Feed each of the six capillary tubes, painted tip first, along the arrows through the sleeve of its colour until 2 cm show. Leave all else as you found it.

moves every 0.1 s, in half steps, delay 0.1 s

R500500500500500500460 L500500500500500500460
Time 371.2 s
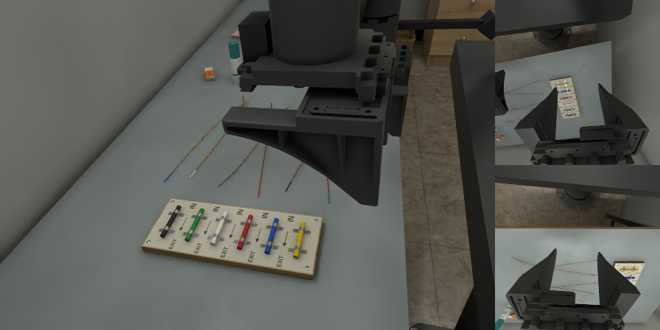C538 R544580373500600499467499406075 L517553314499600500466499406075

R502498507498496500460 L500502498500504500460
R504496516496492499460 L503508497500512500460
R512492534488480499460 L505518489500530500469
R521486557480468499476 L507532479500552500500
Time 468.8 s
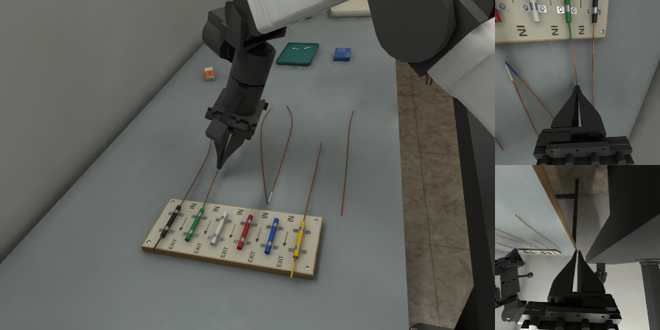C538 R570588412471567432592499460004 L476599383461591513410459516001

L492494492
hold
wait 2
L494492492501498502500
L495492486501500502500
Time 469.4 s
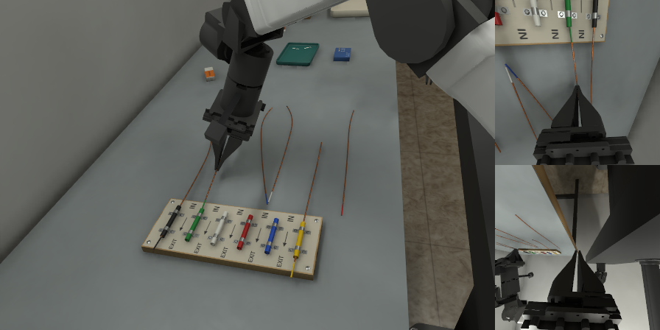C538 R570588412471567432592499460004 L475599382461591512410459514001

L496488476503506505500
L497482468504512507500
L494476466508514508500
L493474463508512508500
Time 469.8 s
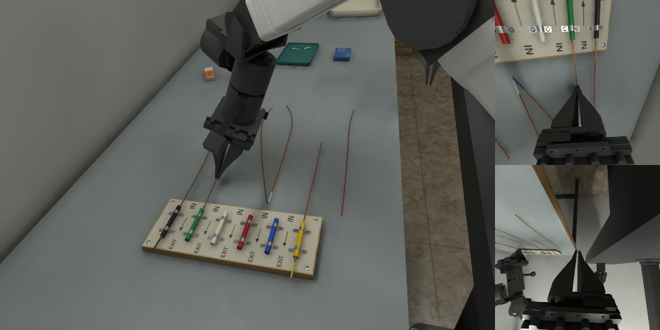C538 R570588412471567432592499460004 L475600377460591514411458518001

L489478460507508506500
L488486458
L485486453
L483484453501500504500
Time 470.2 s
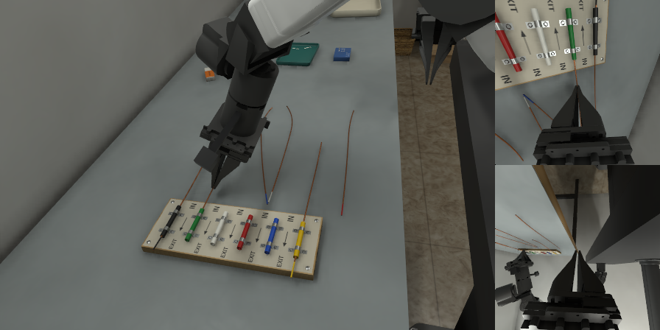C538 R570588412471567432592499460004 L474599370459589518413456521001

L485484459
L488484466
L491484477
L494484484
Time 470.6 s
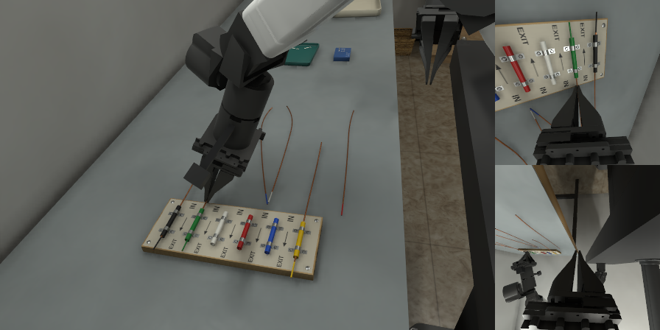C538 R570588412471567432592499460004 L472599363459589518413455522001

hold
L496482493
hold
hold
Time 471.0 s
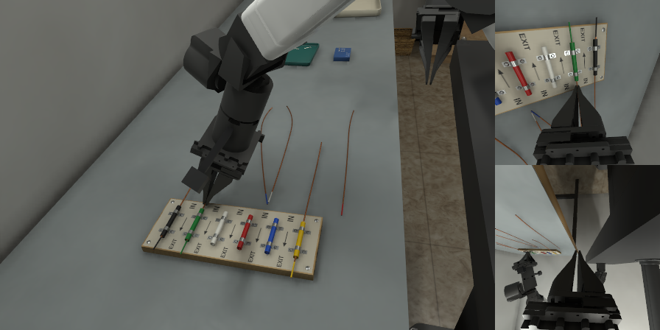C538 R570588412471567432592499460004 L472599362458589518413455522001

hold
L497482495501500502513
hold
hold
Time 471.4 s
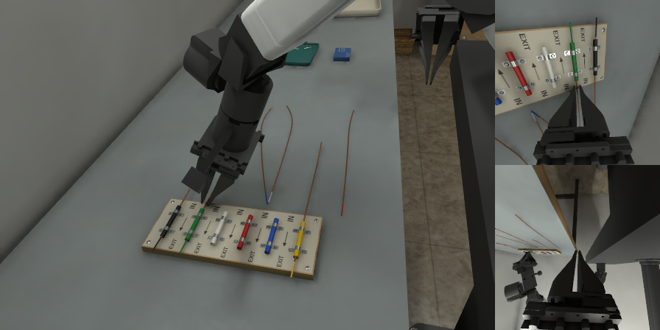C538 R570588412471567432592499460004 L472599362458589518413455522014

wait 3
L502476499
L510470502502498500500
L518468513503496497500
L526472527502494492500
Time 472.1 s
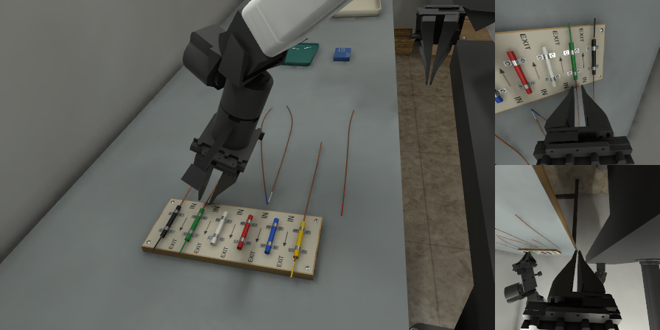C538 R570588412471567432592499460004 L472597362458589518413455521014

L527474550502492490500
L526482568505490487500
L533502574502486482500
L545518567497484477500
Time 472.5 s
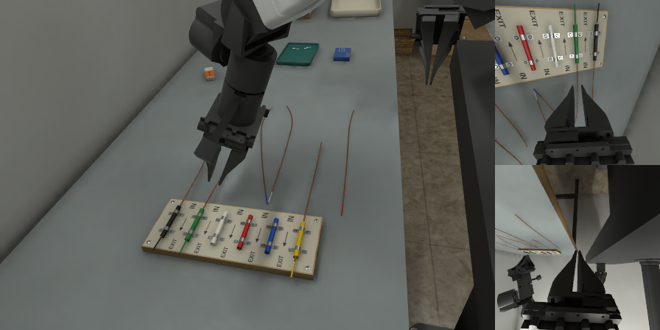C538 R570588412471567432592499460004 L477593369463591518410460516014

L555524561496484474500
L558522557496484474500
L559518554496482476500
L558516547495482480500
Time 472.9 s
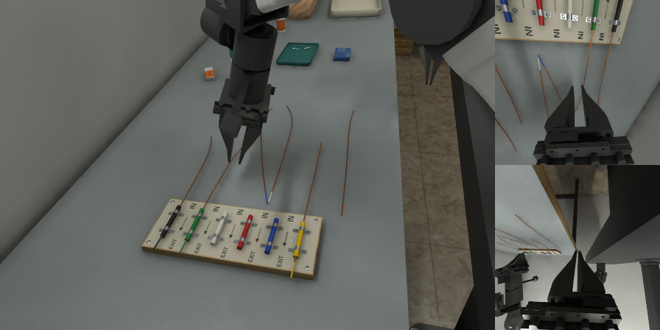C538 R570588412471567432592499460004 L485594381474595514404473506014

L554516534494486484500
L544518521493490486500
L524520510494494490500
L509522504496496493500
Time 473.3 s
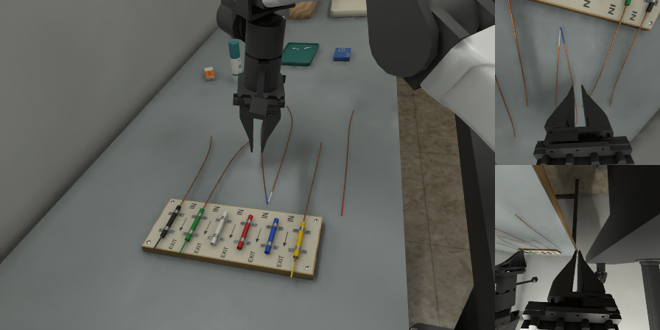C538 R570588412471567432592499460004 L494596388482598510402482497014

L501518502
L502516500
L502512499499500498500
L502510499
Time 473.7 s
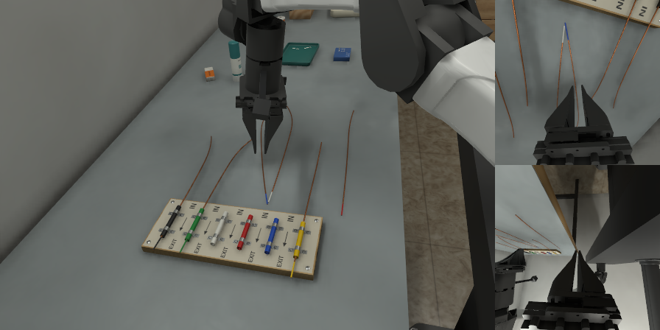C538 R570588412471567432592499460004 L494598389483598509401484496014

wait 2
L506520499
L508530500497500495500
L509538498495498495500
L511540498493498494500
L510536500
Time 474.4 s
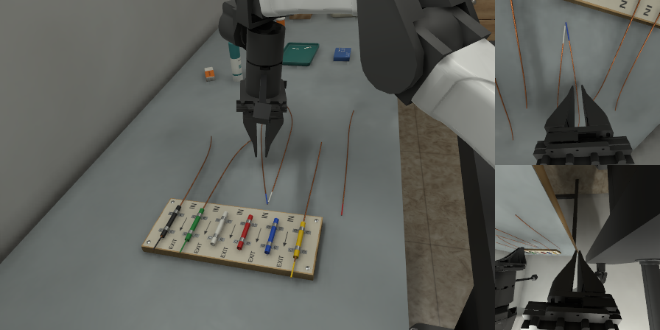C538 R570588412471567432592499460004 L495600389484598508401485497014

L510530500
L508526502499500498500
L511528499
L511528498497500495500
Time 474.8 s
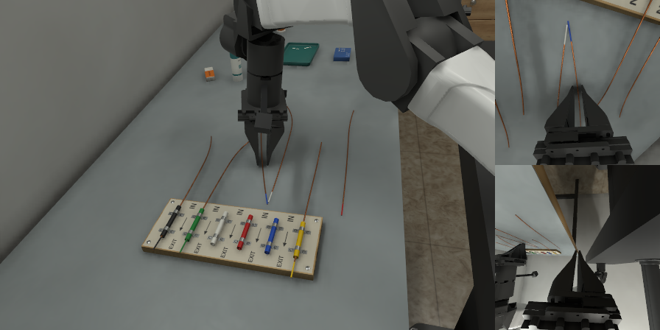C538 R570588412471567432592499460004 L495604389485599507401485496014

L511532497
L511536497
L511538498
L511540497
hold
L511540497495500495500
hold
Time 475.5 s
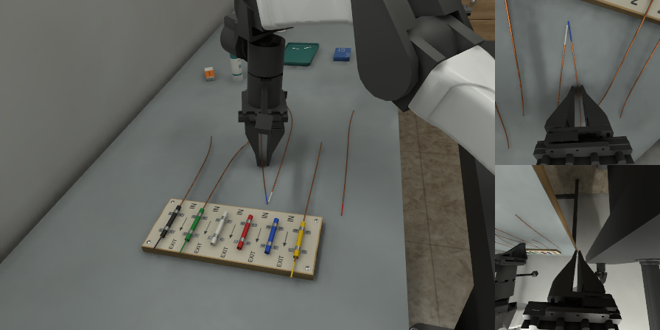C538 R570588412471567432592499460004 L495605389485599506401485496014

hold
L509538498497500495497
hold
L511540498497500495497
hold
L507540496495500497497
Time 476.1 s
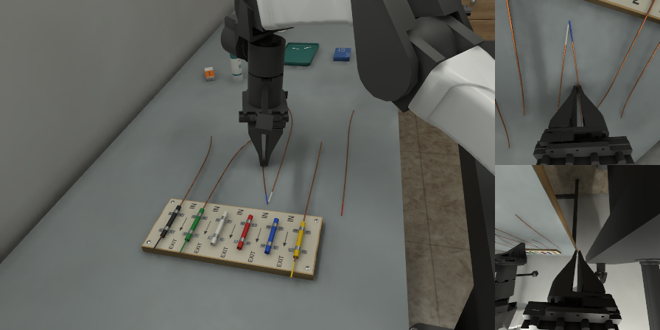C538 R570588412471567432592499460004 L496605389486599507401486496006

hold
L505536497
L504530499499500496500
L506518499499500498500
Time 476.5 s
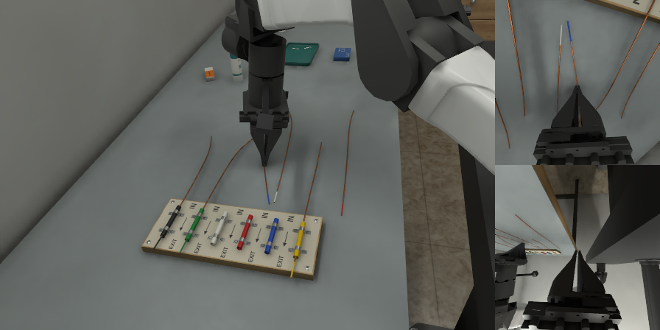C538 R570588412471567432592499460004 L496605389486599506401486496001

L506494501500500500500
L501466502504500501500
L503436505507500504500
L508408508511504507500
L515402506511512507500
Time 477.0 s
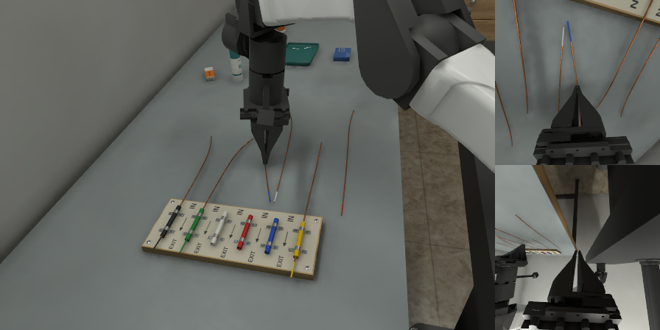C538 R570588412471567432592499460004 L496601389485599506401485497001

L527414498505524505500
L542446490498534500500
L547478483495540497500
L541504477493536494500
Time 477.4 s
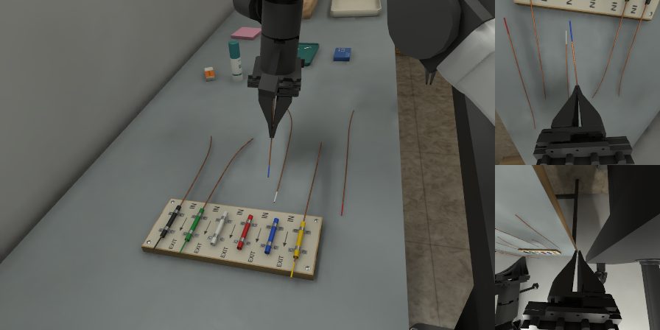C538 R570588412471567432592499460004 L501589388485598509402484512001

L527516476497524497500
L512520478500512500500
L501522478
L498516483504502501500
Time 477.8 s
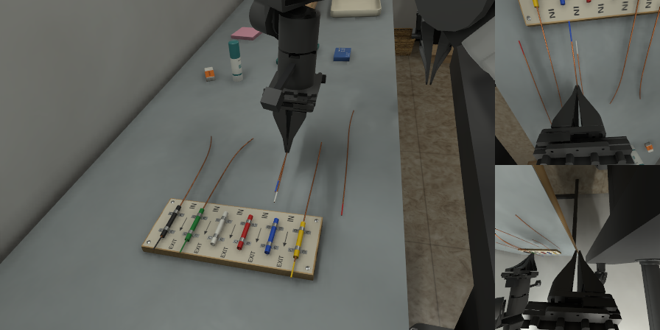C538 R570588412471567432592499460004 L506594382489599506404488525001

L496508484504500501500
L492500490
L494496492
hold
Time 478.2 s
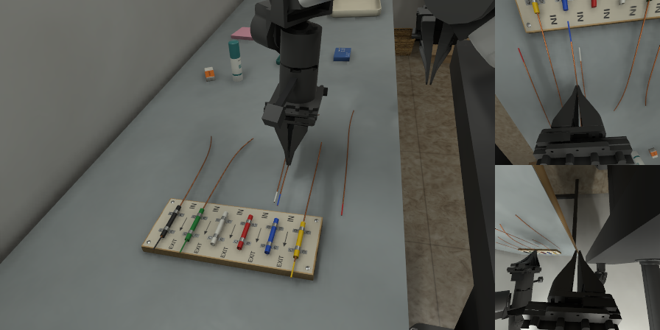C538 R570588412471567432592499460004 L505598379489599506404488525001

hold
hold
L494494499505498495500
L493500494509494490500
L489500493509492488500
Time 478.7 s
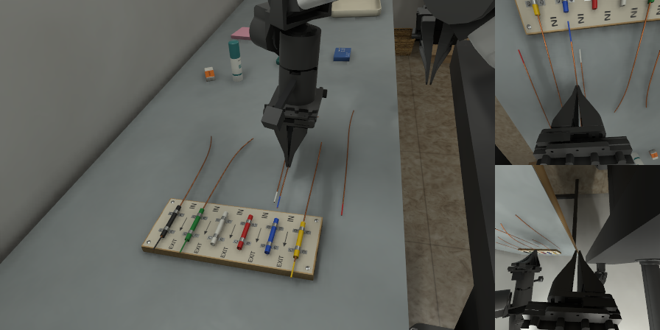C538 R570588412471567432592499460004 L505598379490599506404489525001

L489500493509492490500
L493498496506494493500
L494498499505496495500
hold
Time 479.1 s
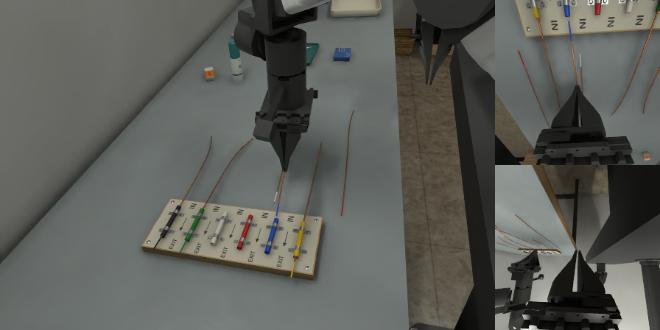C538 R570588412471567432592499460004 L504599377496599510402494520001

hold
L498496501
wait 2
L496496499502494500500
L495498495502490500500
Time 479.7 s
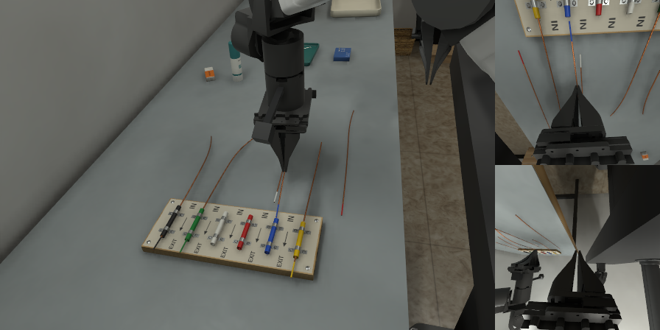C538 R570588412471567432592499460004 L504599377497599511402495519001

L493498494502490500500
L492498492500490498500
L492496490
L492494492502494500500
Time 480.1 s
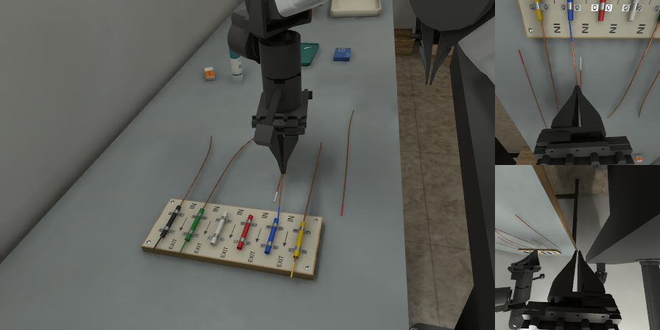C538 R570588412471567432592499460004 L503599376497599510401496514001

L493494494502494500500
hold
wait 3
L499494494501500502500
L500494490501504504500
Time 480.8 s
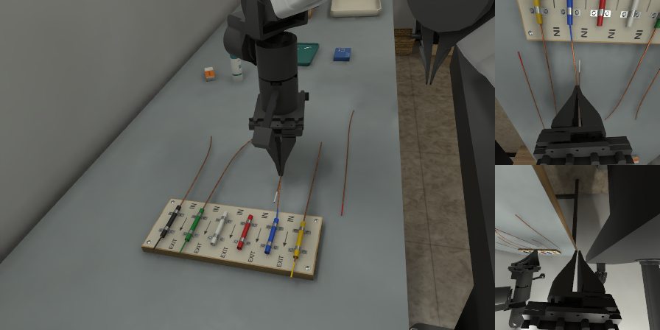C538 R570588412471567432592499460004 L502600375497599511401496513001

L503492480498510508500
L502492474499516512500
L503492470499518514500
L502494467499518512500
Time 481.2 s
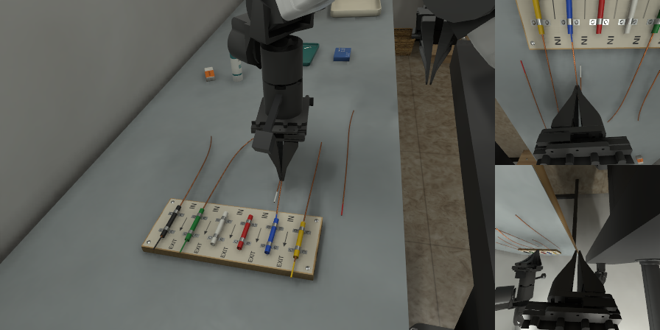C538 R570588412471567432592499460004 L502600372494599510402492518001

L496492466500512510500
L492492465
L488490464
L483492461
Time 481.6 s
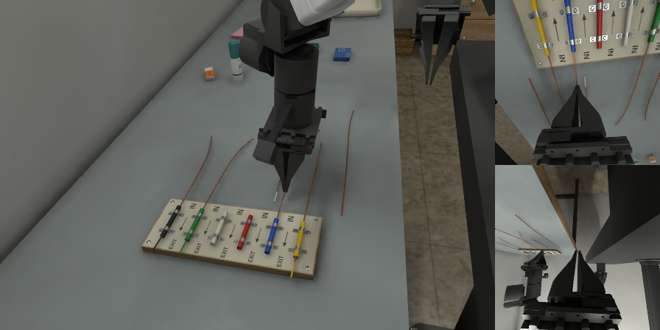C538 R570588412471567432592499460004 L503600366490599509404488527001

L483494459
L485494459
L488492466
L490492473
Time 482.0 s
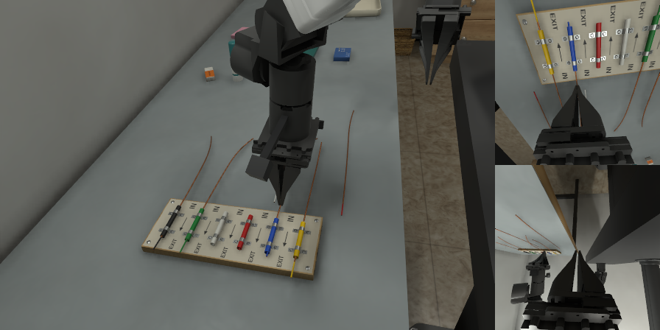C538 R570588412471567432592499460004 L500601358489599508404487526001

L494492484
L496490491
hold
hold
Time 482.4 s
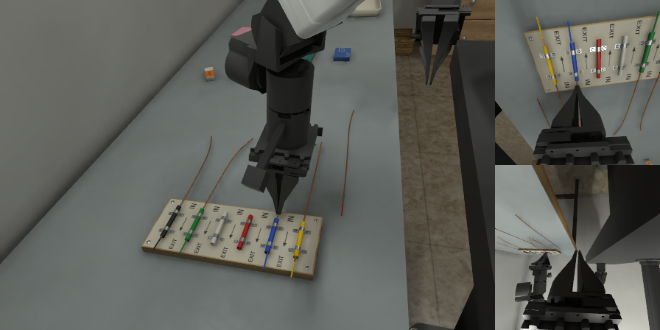C538 R570588412471567432592499460004 L499601355489599508404487526001

hold
L498490500504500501513
hold
hold
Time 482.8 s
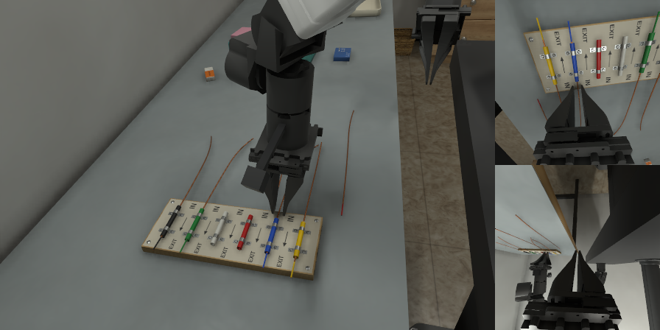C538 R570588412471567432592499460004 L499601354489599508404487526014

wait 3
L500480502
L501470506503500503500
L503462521
L500458541504498501504
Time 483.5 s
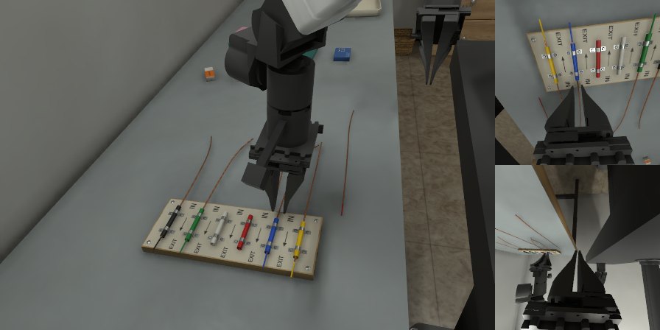C538 R570588412471567432592499460004 L500599354489599508404487526014

L498462567504496501500
L499480578503496497500
L511502583499496494500
L518512585496496491500
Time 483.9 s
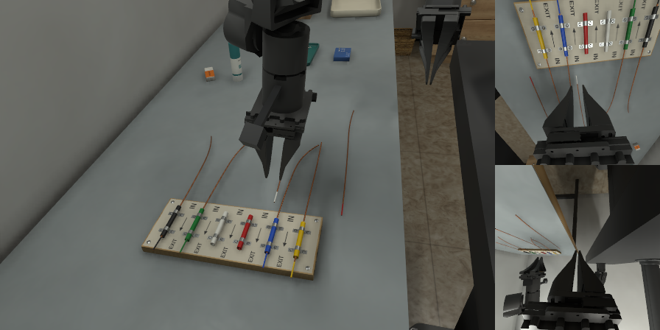C538 R570588412471567432592499460004 L499592367488599512404486524018

L525518584496496491500
L529518581498496491500
L533520574498496491500
L532522563498496493500
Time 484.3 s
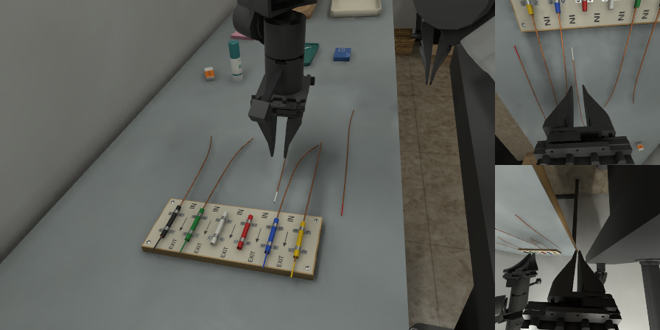C538 R570588412471567432592499460004 L503594382492599511403490522018

L525526547
L518528529497498495500
L511524515
L506518508
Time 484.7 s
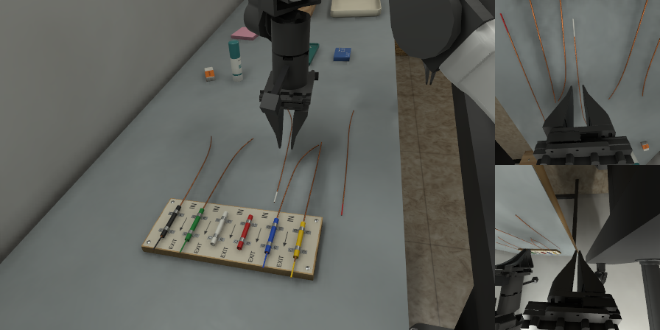C538 R570588412471567432592499460004 L506597390494599510402492520018

hold
L506510501
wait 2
L501520494497500495500
L496532491495500495500
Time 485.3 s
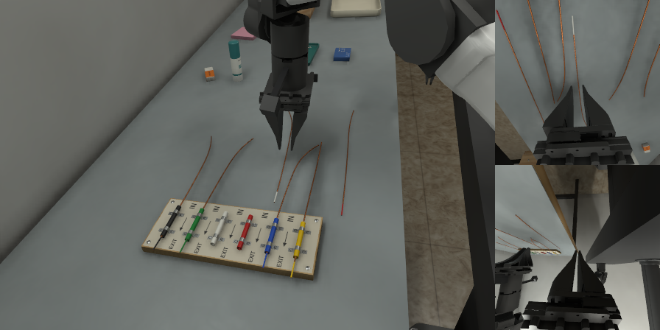C538 R570588412471567432592499460004 L506598391494599510402492520018

L495538488493502494500
L493536486493502494500
L490528491
L492522498
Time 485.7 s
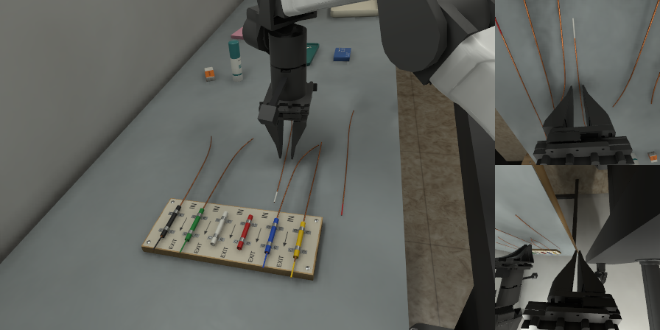C538 R570588412471567432592499460004 L505603389496600507402495521018

L494520501
L496520501
L495520505
L494522507
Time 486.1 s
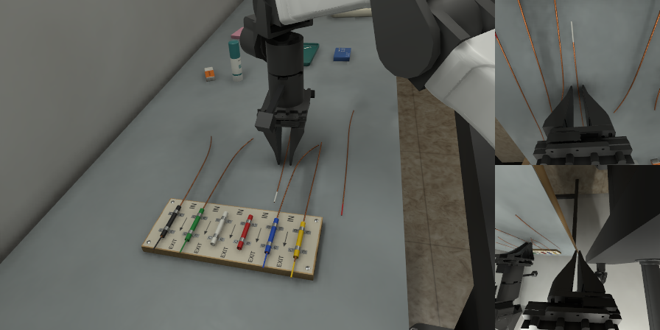C538 R570588412471567432592499460004 L505605389497600506402495521018

L494526507
L492528506
hold
hold
L494528507502500500497
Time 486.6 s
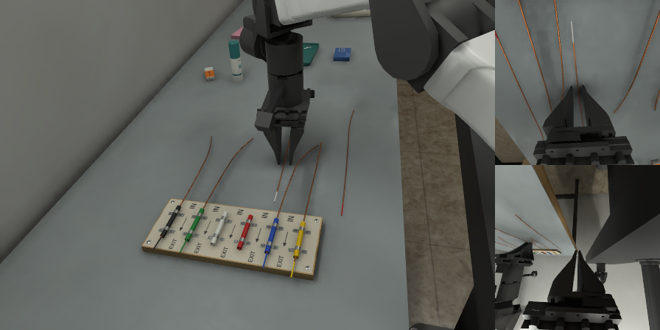C538 R570588412471567432592499460004 L505605389497600506402496521017

hold
L495528505502500499497
hold
L495530505500500498497
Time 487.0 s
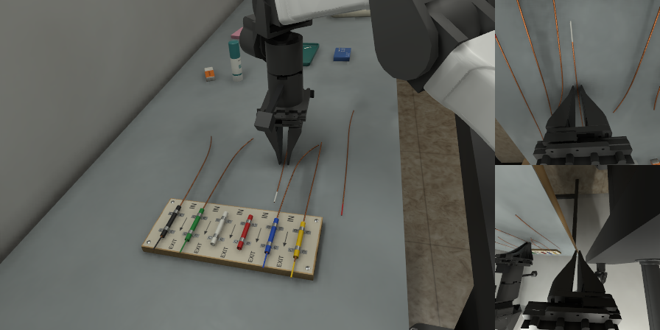C538 R570588412471567432592499460004 L504605389496600506402495521011

hold
L495528505502500499497
hold
hold
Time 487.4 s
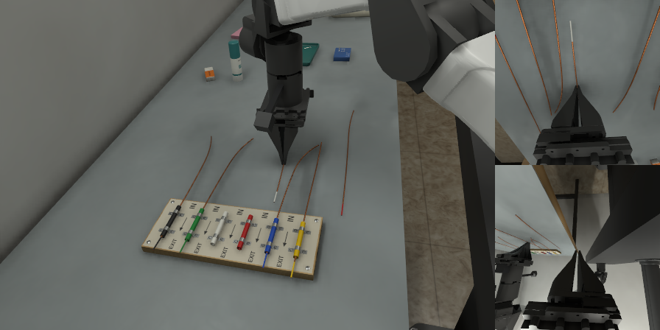C538 R570588412471567432592499460004 L504605389497600506402495521001

hold
L497524503
L499516504502500500500
L500498502503500503500
L498472500505500505500
L486448499509500515500
L462428505512502526500
L436424509516504537500
